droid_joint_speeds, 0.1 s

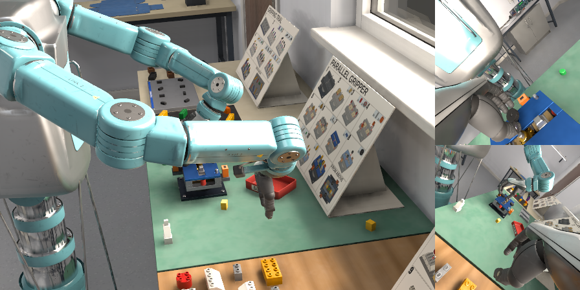R joints 71 48 -74 59 115 -75 -87, 524 -320 133, 0 0 -100, 2 100 0, 18, tips 15 24 124, 15 70 126, 6 43 74. L joints 71 3 -86 59 100 -102 -124, 388 32 90, -5 0 -100, 100 -1 -5, 28, tips 16 -26 124, 24 -69 125, 6 -69 125. Torso joints 333. Base. Camera 305 -1354 773, 11 90 -42, 99 -15 -6

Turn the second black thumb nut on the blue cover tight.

[0.01, 0.01, 0.00, 0.01, 0.00, 0.00, 0.01, 0.81, 0.000, 0.000, 0.000, 0.000, 0.000, 0.000, 0.000, 0.000, 0.000, -0.18, 0.76, 0.22, 0.89, 0.23, 1.06, 1.64, 0.69, 0.000, 0.000, 0.000, 0.000, 0.000, 0.000, 0.000, 0.000, 0.000, -0.004, 0.000, 0.000, 0.00]
